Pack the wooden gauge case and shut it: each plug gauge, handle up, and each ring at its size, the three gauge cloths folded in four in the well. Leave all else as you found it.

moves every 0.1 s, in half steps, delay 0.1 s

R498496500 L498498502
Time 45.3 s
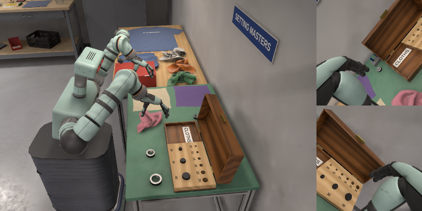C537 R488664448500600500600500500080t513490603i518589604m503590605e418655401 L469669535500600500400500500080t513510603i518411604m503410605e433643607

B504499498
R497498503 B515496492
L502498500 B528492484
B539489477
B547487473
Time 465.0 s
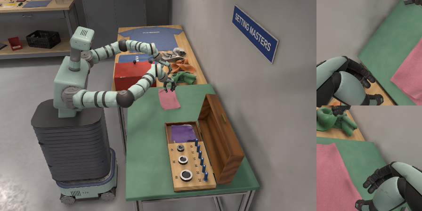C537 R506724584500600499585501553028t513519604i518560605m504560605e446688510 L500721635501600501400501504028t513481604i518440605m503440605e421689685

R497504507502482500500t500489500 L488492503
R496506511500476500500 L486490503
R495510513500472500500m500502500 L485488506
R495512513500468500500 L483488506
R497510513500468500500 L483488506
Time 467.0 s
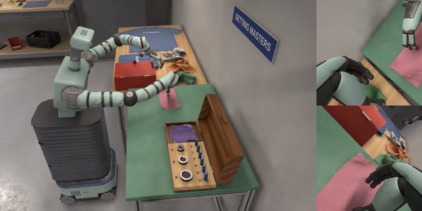C537 R504742599500600501493499600049t513508604i518570605m503571605e448704536 L484712641501600500400501505039t513487604i518434605m503435605e411683696

R496524501500492498500 L488492503
R494516501500494498500 L492492502
R494508499 L496494499
R495500497500500500500
hold
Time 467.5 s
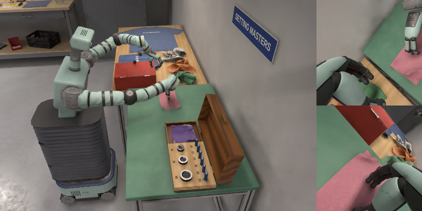C537 R504747600500600501488499599049t513508604i518570605m503571605e447706540 L483712642501600500400501504039t513487604i518434605m503435605e409683697

hold
hold
hold
R495496495 L497496497
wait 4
R493500495
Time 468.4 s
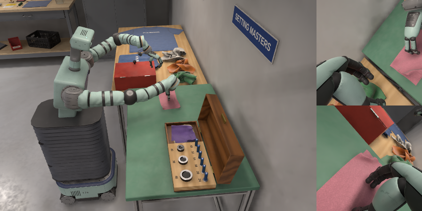C537 R504747600500600501488499599049t513508604i518570605m503571605e447706540 L483712642500600500400500504039t513487604i518434605m503435605e410683697

R493502495
R495502497 L499498496
R495504497
R495504497
hold
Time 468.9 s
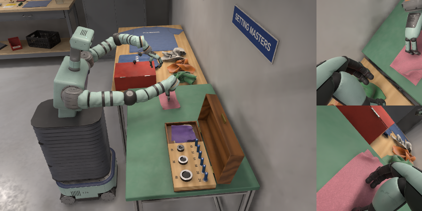C537 R504748599500600501488499599049t513508604i518570605m503571605e447706540 L483712642501600500400501504039t513487604i518434605m503435605e410683697

hold
hold
Ri499501501
Rt500500501m500500501
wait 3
Ri500501500
Rt500505500i500498500m500498500
Rt501511499i500494499m500496499
R495504497
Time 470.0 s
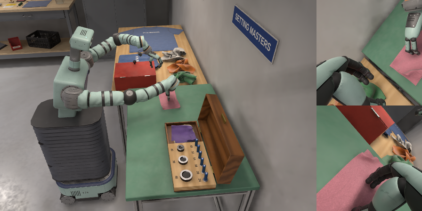C537 R504748599500600501488499599048t513509605i517570606m503570605e447706540 L483712642501600500400501504039t513487604i518434605m503435605e410683696

R495502497t501511498i500493499m500495499
Rt501510498i500493499m500494499
Rt500508499m500494500
R495502497t500506499i500495499m500495500
Rt500505500i500495500m500495500
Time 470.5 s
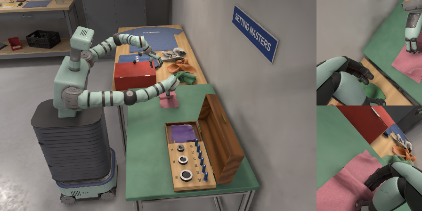C537 R504748599500600501488499599025t513523603i517560604m503561604e447706540 L483712642501600500400500504039t513487604i518434605m503435605e410683697

L498496498
R495502497t500504500i500496500m500496500
R495504497t500504499i500496500m500497500
Rt500504499i500495499m500496500
Rt500504499
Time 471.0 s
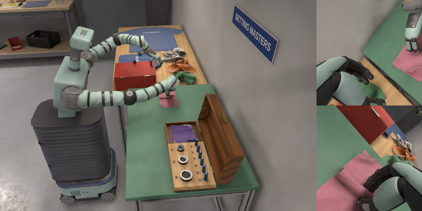C537 R504748600500600501488499599017t513527603i517557604m504556604e447706540 L483712642501600500400501504039t513487604i518434605m503435605e410683697

Rt500503500i500496500m500497500
Rt500503500
Rt500503500m500498500
Rt500503499i500497499m500498500
Rt500503499m500498500
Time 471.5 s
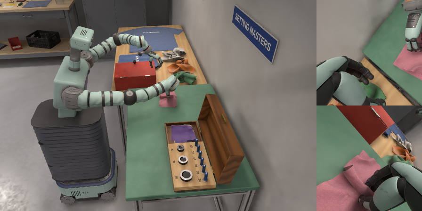C537 R504748600500600501488499599009t513531602i517552604m504552604e447706540 L483712642501600500400501504039t513487604i518434605m503435605e410683697

Rm500498500
Rt500502500i500498500
R495504495
hold
Rt500502499m500499500
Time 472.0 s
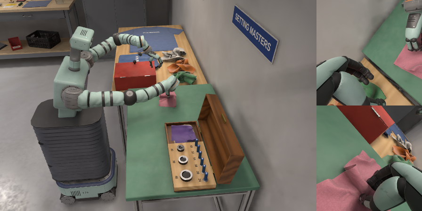C537 R504748599500600501488499599004t513533602i517550603m504550604e447706540 L483712642501600500400501504039t513487604i518434605m503435605e410683697

Ri500498500
hold
Rt500501500
hold
hold
Rt500501500m500499500
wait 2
R497502497t500503500i500498500m500498501
Rt501505499i500497499m500498500
R495500497m500498500
Rt501506498i500496499m500498499
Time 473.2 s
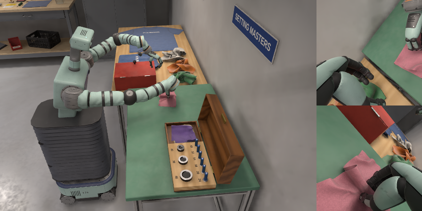C537 R504748599500600501488499599001t513535602i517548603m504548604e447706540 L483712642501600500400501504039t513487604i518434605m503435605e410683697

R495498497
hold
Rm500498500
Ri500496499
hold
Rt500506498i500495499m500497500
R495498497t500507498
Rm500497499
Rt500508497i499495498m500497499
hold
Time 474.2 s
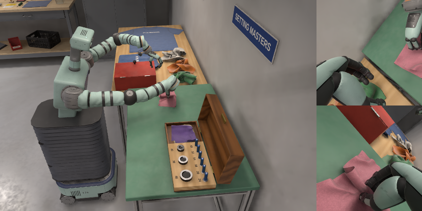C537 R504748599500600501488499599000t514535603i517547604m503546604e447706540 L483712642501600500400501504039t513487604i518434605m503435605e410683697

Ri500494498
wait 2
R495494497
R493488497
R493482497
R495480497t500509497
R493478495
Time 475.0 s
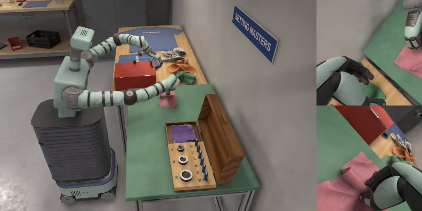C537 R504746599500600500488499599000t514535603i518546604m503546604e447705540 L483712642500600500400500504039t513487604i518434605m503435605e410683697

R491478496
R491472498m500497499
R489466498
R489462496498502500500
R489456496
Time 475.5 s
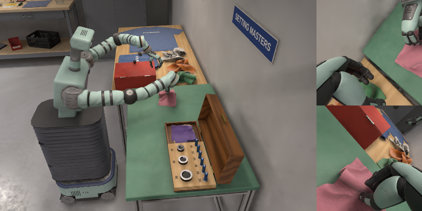C537 R503740599500600500488500599000t514535603i518547604m503546605e447703538 L483712642500600500400500504039t513487604i518434605m503435605e410683697

R487456497500502500500i499493498
R485458495
R486458493500502500500m501497499
R486456493500504500500t501510496m501496498
R486456491500504500500
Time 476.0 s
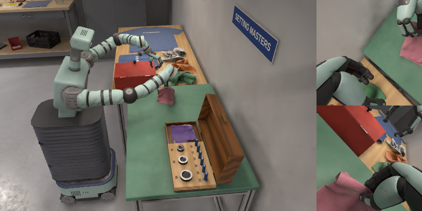C537 R501727599500600499491501600000t514534603i518546605m503545605e448698533 L483712642500600500400500504039t513487604i518434605m503435605e410683697

R484458491500504500500
R485462489500504502500
R484464485502506502500
R485466481502516500500
R484470477500526500500e498486455
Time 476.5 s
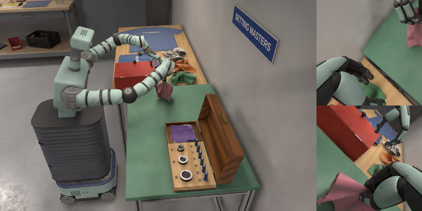C537 R497717596500600500497500600000t514534603i518546605m504545604e448694525 L483712642500600500400500505039t513487604i518434605m503435605e410683697

R484472473500528500500
R482472473500528500500
R482476473500528502500
R483476471500528502500
R486478473500526500500
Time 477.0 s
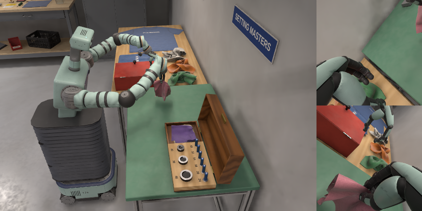C537 R493710589500600500524500597000t514534603i518546605m504545604e446690511 L483712642500600500400500504039t513487604i518434605m503435605e410683697

R486480476500524500500
R488482482500518500500
R491486486500512500500
R494492491500508502500
hold
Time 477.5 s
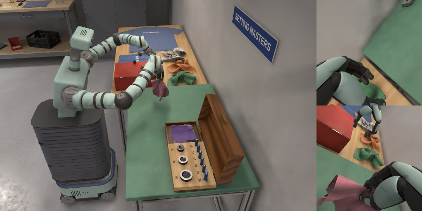C537 R491706584500600500541500591000t514534603i518546605m504545604e445687505 L483712642501600500400500504039t513487604i518434605m503435605e410683697

hold
hold
hold
R498496500
R500498502
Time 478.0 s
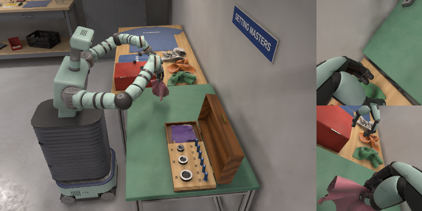C537 R491706584499600500542500591000t514534603i518546605m504545604e444687505 L483712642500600500400500504039t513487604i518434605m503435605e410683697

R500498500
R498498498500500498500
hold
hold
hold
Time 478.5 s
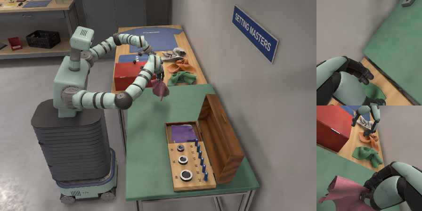C537 R491706584500600500542500591000t514534603i518546605m504545604e445687505 L483712642500600500400500504039t513487604i518434605m503435605e410683697

hold
hold
hold
hold
R497496488500504500500
